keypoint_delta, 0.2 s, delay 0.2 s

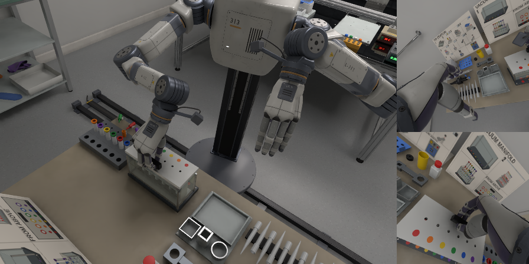R -75 638 502, 3 100 4, -60 5 -80, 8, tips 16 35 124, 24 58 125, 7 58 125, -10 42 56, -22 42 51. L 210 463 476, 0 100 0, 37 0 93, 96, tips 15 12 123, 21 -106 124, 4 -106 125, -13 -107 122, -28 -104 102. Camera 1593, 6 71 70, 100 -9 0

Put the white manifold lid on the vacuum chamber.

R501507496491500500502500513t503525490i498489496m498489495r500500500l500500500 L500500500
